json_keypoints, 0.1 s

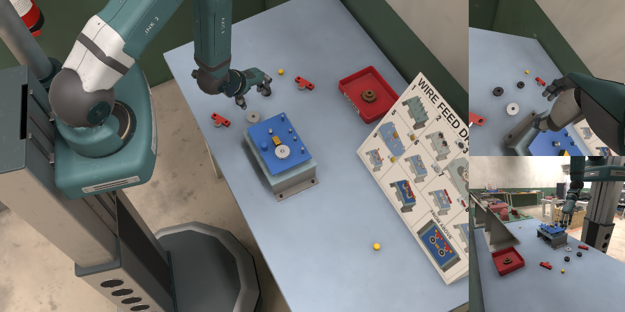R 382 222 1004, 1 0 -100, 84 54 1, 51, tips 15 13 124, 24 79 125, 6 80 125. Base. Camera 315 -617 2138, -1 51 -86, 98 -18 -12
{"arm": {"points": [380.6, 221.9, 1124.1, 352.1, 202.8, 1003.7, 412.1, 241.4, 1004.5], "thumb": [14.5, 13.3, 124.5], "index": [23.9, 79.3, 125.3], "middle": [6.0, 80.0, 125.4]}, "base": [0.0, 0.0, 0.000]}

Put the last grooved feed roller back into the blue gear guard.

{"arm": {"points": [372.1, 252.2, 1080.6, 343.6, 230.8, 960.5, 401.2, 273.6, 960.6], "thumb": [14.6, 12.9, 124.4], "middle": [6.0, 79.8, 125.3]}}
